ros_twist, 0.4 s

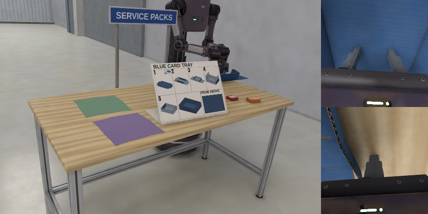R 515 -154 28, 0 0 -100, 100 -10 0, 0. L 383 93 15, 0 0 -100, -100 9 0, 60. Base. Camera 1780 -1538 533, -75 55 -37, 57 82 7

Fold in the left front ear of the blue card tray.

right_twist: {linear: {x: -0.095, y: -0.024, z: 0.001}, angular: {x: 0.00, y: 0.00, z: 0.00}}
right_gripper: {position: 0.000}
left_twist: {linear: {x: 0.000, y: 0.000, z: 0.000}, angular: {x: 0.00, y: 0.00, z: 0.00}}
left_gripper: {position: 0.060}
cmd_vel: {linear: {x: 0.000, y: 0.000}, angular: {z: 0.000}}
